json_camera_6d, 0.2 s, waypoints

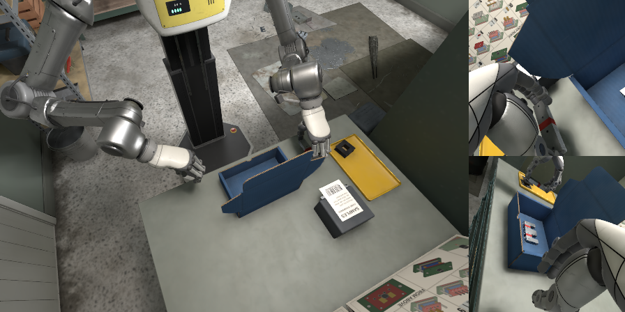R -135 52 713, 17 56 81, 98 -5 -17, 24, tips 15 30 134, 25 70 135, 7 71 135, -11 71 131. L 239 -28 772, 4 51 86, -39 -79 48, 73, tips 12 -9 134, 25 -93 136, 7 -104 136, -11 -91 131. Base. Camera 766, -3 -51 -86
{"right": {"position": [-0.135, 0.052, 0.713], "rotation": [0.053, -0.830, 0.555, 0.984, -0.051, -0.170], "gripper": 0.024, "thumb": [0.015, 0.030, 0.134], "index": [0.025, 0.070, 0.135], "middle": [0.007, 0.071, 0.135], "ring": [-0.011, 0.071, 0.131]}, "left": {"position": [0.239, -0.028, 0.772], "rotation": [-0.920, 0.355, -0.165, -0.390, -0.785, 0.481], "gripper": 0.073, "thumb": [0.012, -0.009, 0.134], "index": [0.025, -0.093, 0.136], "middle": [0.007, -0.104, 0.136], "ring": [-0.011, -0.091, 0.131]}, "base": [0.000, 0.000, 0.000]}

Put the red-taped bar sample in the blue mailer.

{"right": {"position": [-0.135, 0.052, 0.713], "rotation": [0.052, -0.830, 0.555, 0.984, -0.052, -0.170], "gripper": 0.024, "thumb": [0.015, 0.030, 0.134], "index": [0.024, 0.070, 0.135], "middle": [0.007, 0.071, 0.135], "ring": [-0.011, 0.071, 0.131]}, "left": {"position": [0.187, -0.010, 0.765], "rotation": [-0.914, 0.363, -0.182, -0.405, -0.780, 0.477], "gripper": 0.059, "thumb": [0.008, -0.024, 0.132], "index": [0.024, -0.090, 0.136], "middle": [0.007, -0.086, 0.135], "ring": [-0.011, -0.091, 0.131]}, "base": [0.000, 0.000, 0.000]}
